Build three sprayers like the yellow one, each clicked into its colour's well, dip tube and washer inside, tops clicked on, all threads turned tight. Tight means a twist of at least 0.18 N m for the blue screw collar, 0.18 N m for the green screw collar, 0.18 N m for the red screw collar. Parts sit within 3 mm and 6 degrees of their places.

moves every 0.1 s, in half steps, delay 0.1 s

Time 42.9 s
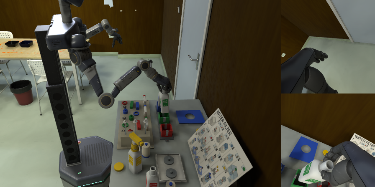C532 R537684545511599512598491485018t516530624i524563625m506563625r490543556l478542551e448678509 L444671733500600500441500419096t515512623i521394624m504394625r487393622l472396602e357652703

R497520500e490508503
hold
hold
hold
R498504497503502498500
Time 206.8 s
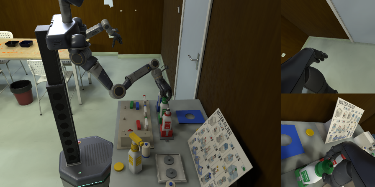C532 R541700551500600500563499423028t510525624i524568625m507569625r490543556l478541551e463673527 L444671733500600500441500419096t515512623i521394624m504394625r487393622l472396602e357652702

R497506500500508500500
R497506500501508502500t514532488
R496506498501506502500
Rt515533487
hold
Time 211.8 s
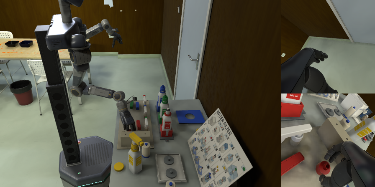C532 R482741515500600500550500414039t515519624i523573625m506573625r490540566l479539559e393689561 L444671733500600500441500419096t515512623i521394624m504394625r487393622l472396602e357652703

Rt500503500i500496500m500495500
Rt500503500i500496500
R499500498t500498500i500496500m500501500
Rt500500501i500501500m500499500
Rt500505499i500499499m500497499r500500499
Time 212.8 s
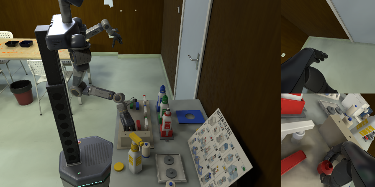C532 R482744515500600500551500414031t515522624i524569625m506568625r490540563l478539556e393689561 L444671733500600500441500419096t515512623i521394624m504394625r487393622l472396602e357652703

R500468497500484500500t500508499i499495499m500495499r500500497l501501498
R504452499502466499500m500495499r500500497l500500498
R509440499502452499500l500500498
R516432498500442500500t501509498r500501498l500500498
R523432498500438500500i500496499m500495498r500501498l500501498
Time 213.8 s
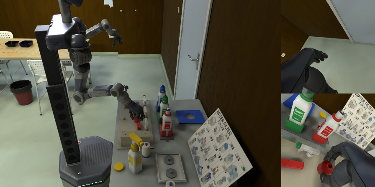C532 R494715516500600500599500485030t515522624i524567625m506567625r490541557l478542551e401693548 L444671733500600500441500419096t515512623i521394624m504394625r487393622l472396602e357652703

R566454499502438499500r500501499
R566454499502438499500r500502499e589486401
R566452499500438500500e589472401
R565454497500438500500
R567454501502436499500
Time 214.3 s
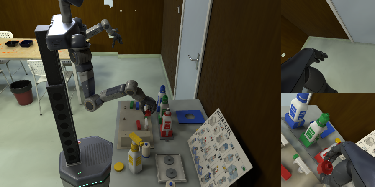C532 R513702516500600499590500543030t515522624i524567625m506567625r490543556l478542551e425691523 L444671733500600500441500419096t515512623i521394624m504394625r487393622l472396602e357652703

R567454501502438499500
R567452501500438500500
R564452500500438500500
R562456500502440499500
R554464500502448499500
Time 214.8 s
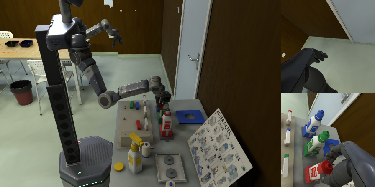C532 R531690517500600500550500587030t515522624i524567625m506567625r490543556l478542551e452673505 L444671732500600500441500419096t515512623i521394624m504394625r487393622l472396602e357652703

R542474499500458497500
R529490499499470498500
R519506499499480498500
R512520499500490500500
R506528498
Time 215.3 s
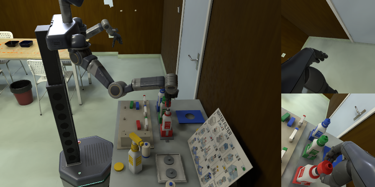C532 R541687517500600500521500598030t515522624i524567625m506567625r490543556l478542551e467656504 L444671733500600500441500419096t515512623i521394624m504394625r487393622l472396602e357652702

R502520499
R497506500499500498500
hold
hold
R499510498501500502500t500510498i500496499
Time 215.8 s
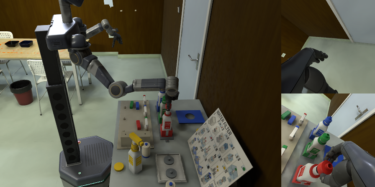C532 R542690517500600500520500598030t515522624i524567625m506567625r490543556l478542551e468656505 L444671732500600500441500419096t515512623i521394624m504394625r487393622l472396602e357652702

R500522500t500508499m500496499
R498526501t500507499i500497499
R497526500t500506499i499498499r500499501
R497522500t500506499m500497499l501500501
R497516500500504500500t500505499r500499502l501499502
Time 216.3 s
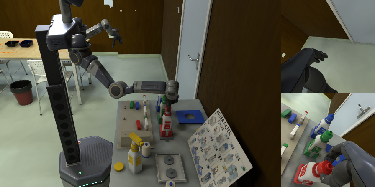C532 R542696517500600500520500598031t515522624i524567625m507567625r490543556l478542551e467657506 L444671733500600500441500419096t515512623i521394624m504394625r487393622l472396602e357652702

R497512500500524500500i500499500
R500506500500550500500r500500502l500499502
R499500498500582500500
R498500497500606500500t500504500r500499501
R498500497500614500500r500499501
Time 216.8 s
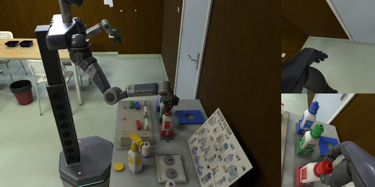C532 R542698517499600500562500578031t514522624i524568625m507568625r490542559l478540554e459668507 L444671733500600500441500419096t515512623i521394624m504394625r487393622l472396602e357652702

R499500498500616500500e447556536
R499500498500618500500l501500501
R499500498500618500500
R499500498500616500500t501504500
R498500497500616500500
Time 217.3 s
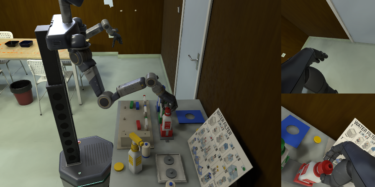C532 R542698517499600501598501480031t514522624i524568625m507568625r490541560l479540554e447682517 L444671733500600500441500419096t515512623i521394624m504394625r487393622l472396602e357652703

R498500497500618500500
R498500497500618500500e562468534
R499500498498618501500
R499500498498614501500
R497498500499594498500
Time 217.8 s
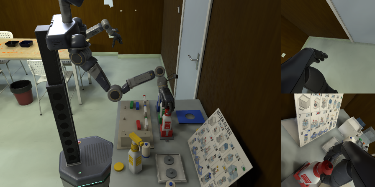C532 R542699517500600501527501404031t514522625i524568625m507568625r490541560l479540555e459676528 L444671733500600500441500419096t515512623i521394624m504394625r487393622l472396602e357652703

R497498500500568500500t502503499m500498499
R497498500500540500500t501501500i500499500m500499500
Rt500499500i500501500m500501500
R497498500500486500500t500498500i500502500m500502500
R497496500501460502500t500496500i500504500m500503500
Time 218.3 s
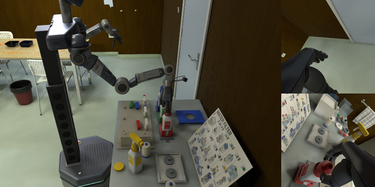C532 R542698517501600500485500401033t514521625i524569625m507570626r490541560l479540555e470667534 L444671733500600500441500419096t515512623i521394624m504394625r487393622l472396602e357652702

R499496498501430502500t500495500i500504500m500504500
R500496500500408500500t500497500i500504500m500505500r500500502l500500502e441550459
R497498500500398500500t501499500r500500503l500499504
R496498498500394500500t501501500r500501503
R498498497499394498500i500501500r500500502
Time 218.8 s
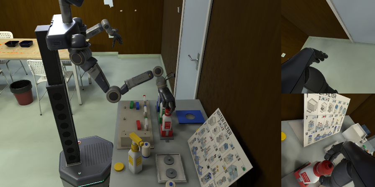C532 R542698517499600501558501418043t514517625i524574625m507575626r490541562l479540557e457678526 L444671733500600500441500419096t515512623i521394624m504394625r487393622l472396602e357652702

R499500498499396498500r500500502l500500502
R497500500500396500500
R498500497500396500500e487494458
R499500496502396499500r500499501
R499500496503394500500
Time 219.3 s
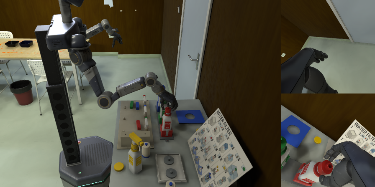C532 R541698517500600499600500503043t515518625i524575625m507576626r490541565l478539560e447682517 L444671733500600500441500419096t515512623i521394624m504394625r487393622l472396602e357652703

R498500497501394502500r500499501
R498500497500396500500
R499498498502396499500
R499498498503398500500t500505500i499496500m500495500
R499496498500418500500t500506500i499495500m500494500
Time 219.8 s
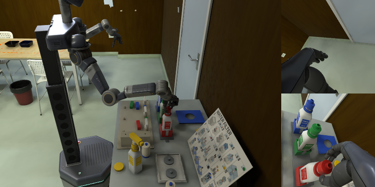C532 R542698517500600500553500585042t515518625i524575625m507576626r490540566l478539560e457670506 L444671732500600500441500419096t515512623i521394624m504394625r487393622l472396602e357652703

R497496500500444500500t500506499i500495500m500494499
R497500500500472500500t500506499i500495500m500494499
R497502500t500501500i500499500m500499500
Rt500504499i500499499m500498499r500500499l500500499
R496502498500500500500r500500497l500500497
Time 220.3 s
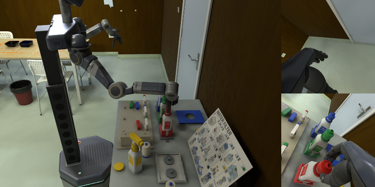C532 R542698517500600500520500598032t515523625i524570626m507570626r490540566l478539560e467658505 L444671733500600500441500419096t515512623i521394624m504394625r487393622l472396602e357652703

Rt500506499i500498500m500497499
Rr500500497
R497500500t500504500i499497500r500501498l501501498
R497502500500504500500
R497502500500510500500
R497502500500528500500
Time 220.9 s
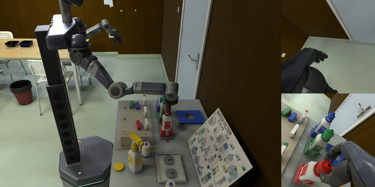C532 R542698517500600500521500598031t515523625i523570625m507569625r490541562l479540556e467658505 L444671733500600500441500419096t515512623i521394624m504394625r487393622l472396602e357652703

R497504500500552500500
R497504500500582500500
R497504500500604500500
R497502500500616500500
R497502500500618500500e445556537
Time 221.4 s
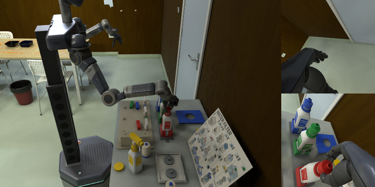C532 R542698517500600500571500570031t514523625i523570625m507569625r490541561l479540556e455673508 L444671732500600500441500419096t515512623i521394624m504394625r487393622l472396602e357652703

R497502500500618500500
R497502500499618498500t502505499r500500499l500500499
R498502501499618498500
R498502501500616500500
R500502500500616500500
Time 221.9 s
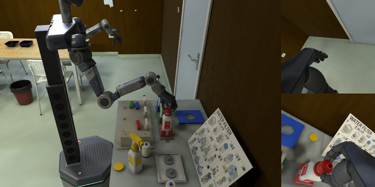C532 R541698517500600500595501468031t514524624i523570625m507570625r490541561l479540555e447682519 L444671733500600500441500419096t515512623i521394624m504394625r487393622l472396602e357652703

R500502500499618498500e563468536
R499502498499618498500
R499500498500614500500
R500500500498594501500
R498500501498568501500t502504500m500498500
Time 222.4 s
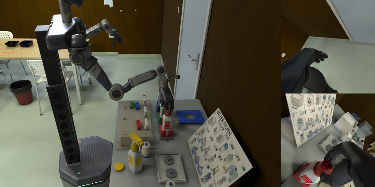C532 R542699517500600501517501401031t514523624i523570625m507569625r491541560l479540555e463673530 L444671733500600500441500419096t515512623i521394624m504394625r487393622l472396602e357652703

R497500500500538500500t501501500i500499500m500499500
R499500498500514500500t500499500i500501500m500501500
R499498498500486500500t500498500i500502500m500502500
R499498498500460500500t500496500i500504500m500503500
R498496497502430499500t500495500i500504500m500504500
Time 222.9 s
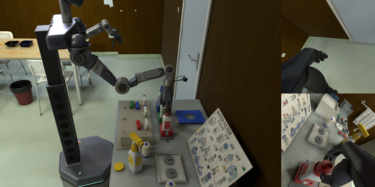C532 R542698517500600500488500401034t514522625i523572626m507571625r491541560l479540555e469667534 L444671733500600500441500419096t515512623i521394624m504394625r487393622l472396602e357652703

R498496497502408499500e438552459
R496498498500398500500t500498500i500501500r500500501l500500501
R497498500500396500500r500500502l500500502
R497500500500394500500
R499500498500394500500t501500500r500500502l500500502
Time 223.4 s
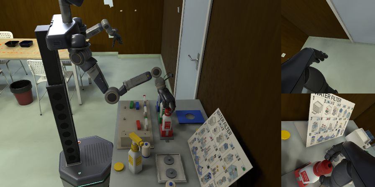C532 R541698517500600500565501424043t514518625i523575626m507575625r491541561l479540556e454680524 L443671733500600500441500419096t515512623i521394624m504394625r487393622l472396602e357652702

R499500498500396500500r499500502e469506461
R498498497502396499500l500500502
R498500497502396499500r500500502
R499500496500396500500l500499501
R499500496500394500500
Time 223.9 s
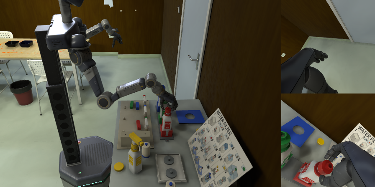C532 R541698517500600500599500513043t515518625i523575626m507575625r490541564l478540558e447681514 L444671733500600500441500419096t515512623i521394624m504394625r487393622l472396602e357652703

R499498496501394502500r500499501
R498498497501396502500l501499501
R499498498503400500500t500505500i500495500m499495500
R497498500502418499500
R497496500502444499500t500505500i500495500m500495500
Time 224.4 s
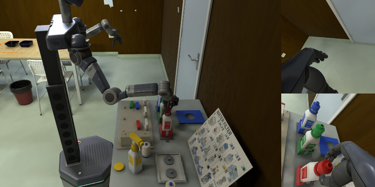C532 R541698517499600500545500589041t515518625i523574626m507574625r490540566l479539560e461665505 L444671732500600500441500419096t515512623i521394624m504394625r487393622l472396602e357652703

R497498500500472500500t500505500i500495500m500495500
R497502500t500505500i500494500m500499500
R497502500500498500500t500502499i500498499m500499499
R497504500500504500500t500505499i500498499m500498499r500501498l500501498
R499504498500524500500r500500497l500500497
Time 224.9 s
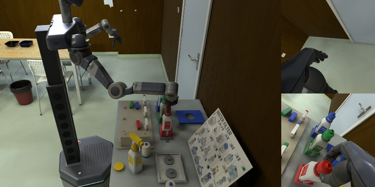C532 R542698517500600500520500598032t515522625i524569626m506570626r490540566l479539560e467657505 L444671733500600500441500419096t515512623i521394624m504394625r487393622l472396602e357652702

R498502497500550500500r500500497
R496504498500582500500r500500497l500500498
R497504500500606500500
R497502500500618500500e430574529
R499502498500620500500m500497499r500501499l500501499
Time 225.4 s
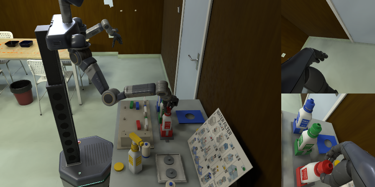C532 R541699517500600500569500572031t514523624i524569625m506570625r490540562l479539556e455672507 L444671733500600500441500419096t515512623i521394624m504394625r487393622l472396602e357652702

R497502500499618498500
R497500500499618498500
R499500498500620500500
R499500498500620500500
R497500500499620498500
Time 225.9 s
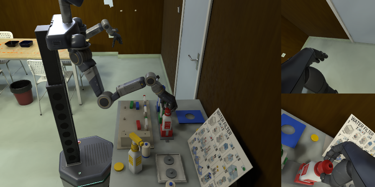C532 R541699517499600501596501471031t515524624i524569625m506570625r490541561l478540555e447682518 L444671733500600500441500419096t515512623i521394624m504394625r487393622l472396602e357652703

R499500498499620498500t502504499m500496499e563468536
R499500498500618500500
R499500498498614501500
R497498500498594501500
R497498500497568500500t501504500m500498500
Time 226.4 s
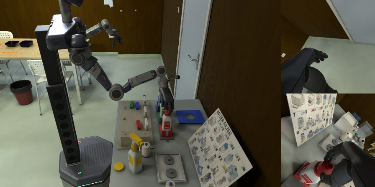C532 R542699517500600501517501402031t515523624i524569625m506570625r490541561l478540555e463673530 L444671733500600500441500419096t515512623i521394624m504394625r487393622l472396602e357652703

R499498498499540498500t500501500i500499500m500499500
Rt500499500i500501500m500501500
R496498498500486500500t500498500i500502500m500502500
R496498498500460500500t500497500i500504500m500503500
R499496498500432500500t500496500i500504500m500504500
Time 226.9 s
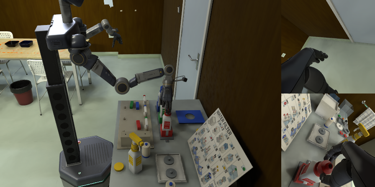C532 R542699517500600500488500401034t515522625i524570625m506571625r490541561l478540555e469668533 L444671733500600500441500419096t515512623i521394624m504394625r487393622l472396602e357652702

R499496498501408502500t500497500i500504500e440550457
R496498498501396502500r500500502l500500502
R496500498500396500500m500501500l501499503
R499500498500396500500
R499500498500394500500r500500502l500499502
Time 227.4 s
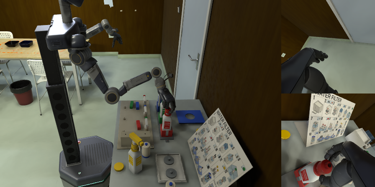C532 R541698517499600500565500424042t515518625i524575625m507575625r490541563l478540557e454680524 L444671733500600500441500419096t515512623i521394624m504394625r487393622l472396602e357652703

R499498498502394499500e467506462
R498498497502396499500r500500502l500500501
R498500497500396500500
R499500496500396500500r500499501
R499500496503396500500
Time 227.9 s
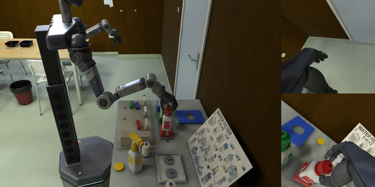C532 R541698517500600499599501513042t515518625i524575625m507575625r490541565l479539559e447681514 L444671733500600500441500419096t515512623i521394624m504394625r487393622l472396602e357652703

R498500497503394500500
R498498497500394500500
R499498498500400500500t500505500i500496500m500495500
R500498500502420499500i500495500
R497498500502444499500t500505500i500495500m500495500
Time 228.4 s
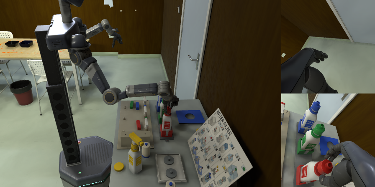C532 R541699517500600500545501589041t515519625i524575625m507574625r490540566l479539559e460665505 L444671732500600500441500419096t515512623i521394624m504394625r487393622l472396602e357652703

R497498500500470500500t500505500i500495500m500495500
R497500500i500495500m500499500
Rt500501500i500499500m500499500
Rt500505499i499498500m500497499r500500499l500500499
Ri499498499r500500498l500500498
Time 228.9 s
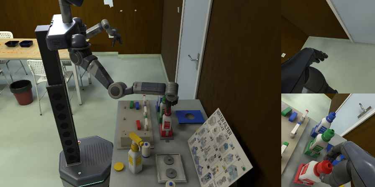C532 R542698517500600500520500598032t516523625i524569626m506571626r490540566l479539559e467658505 L444671733500600500441500419096t515512623i521394624m504394625r487393622l472396602e357652702

Rr500500497l500500497
hold
R497502500500504500500r499501498l501501498
R497504500500510500500
R496504498500528500500
R496504498500552500500
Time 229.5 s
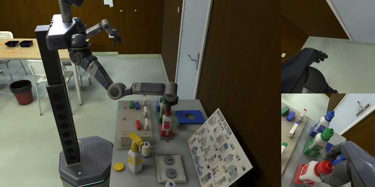C532 R542699517500600500526500597031t515523625i524569625m506570626r490541562l479540556e466659505 L444671733500600500441500419096t515512623i521394624m504394625r487393622l472396602e357652702

R499504498500582500500e436570504
R499504498500604500500
R497502500500614500500
R497502500500618500500
R497502500500618500500
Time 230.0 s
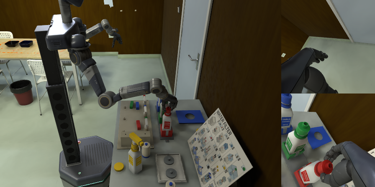C532 R541699517499600500590501543031t514524624i524569625m507570626r490541562l479540555e451676508 L444671733500600500441500419096t515512623i521394624m504394625r487393622l472396602e357652703

R497502500500618500500
R497502500499618498500
R497502500499618498500
R497502500500618500500
R499502498500618500500e565466535
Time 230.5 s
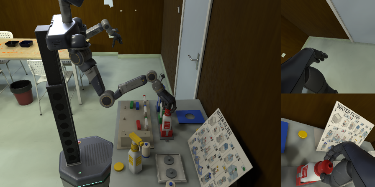C532 R541699517500600501580500440031t515524624i524570625m507571626r490541562l479540555e449682521 L444671733500600500441500419096t515512623i521394624m504394625r487393622l472396602e357652703

R499502498498618501500
R498502497498614501500
R497500500498592501500
R497500500500566500500t501503499i500499500r500500499
R496500498500540500500t500501500m500499500
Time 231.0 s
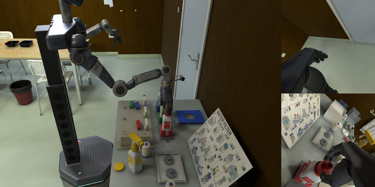C532 R542699517500600500496500400031t515524624i524569625m507570626r490541562l479540555e467670531 L444671733500600500441500419096t515512623i521394624m504394625r487393622l472396602e357652703

Rt500499500i500501500m500501500r500500501
R497498500500484500500t500498500i500502500m500503500r500500501
R499498498500456500500t500497500i500504500m500504500
R499496498500426500500t500496500i500504500m500505500
R498496497500402500500r500500502l500500502e434552456
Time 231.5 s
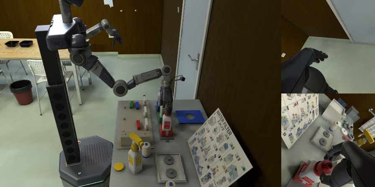C532 R542699517500600500506500400037t515521624i524573625m507573626r490541562l479540555e467670532 L444671733500600500441500419096t515512623i521394624m504394625r487393622l472396602e357652702

R496498498500392500500
R497498500502390499500r500500502
R499498498502390499500r500500502l500500502
R499500498500390500500m500499500e456516460
R499500498500392500500
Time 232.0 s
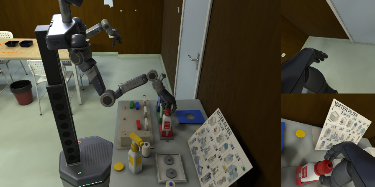C532 R541699517499600500588501453042t515518624i524575625m507576626r490541565l478540558e449682521 L444671733500600500441500419096t515512623i521394624m504394625r487393622l472396602e357652702

R498500497502396499500t500505500i499496500m500495500r500500501l500499501
R499498496502414499500i499495500m500494500
R499498496502440499500t500505500i500495500m500494500
R499500498500468500500t500504500i500495500m500494499
R497502500t500504500i500499500m500499499
